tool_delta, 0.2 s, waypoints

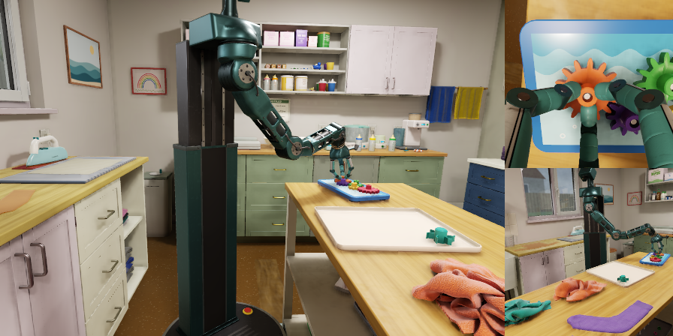R 431 297 1389, 23 97 7, -25 12 -96, 15, tips 0 -18 151, 13 8 151, -12 7 150. Base. Camera 351, 0 19 98, 100 -2 0

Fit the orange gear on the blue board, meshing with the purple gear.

R500501499500500500504t500498500i503502500m498502500 B500500500
